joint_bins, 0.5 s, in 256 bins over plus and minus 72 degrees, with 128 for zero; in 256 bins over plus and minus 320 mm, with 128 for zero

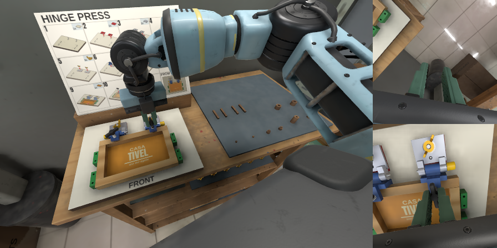R joints 136 21 -103 92 -75 83 73, 519 -66 93, 0 0 -100, -6 -100 0, 12. L joints 145 63 -82 116 -65 112 -96, 401 308 244, 0 0 -100, -42 91 0, 25. Torso joints 368. Base. Head -26 48. Camera 199 -35 417, 60 -29 -74, -44 -90 0

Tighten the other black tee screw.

135 126 120 128 134 122 230 0 128 128 128 128 128 128 128 58 127 128 128 128 128 128
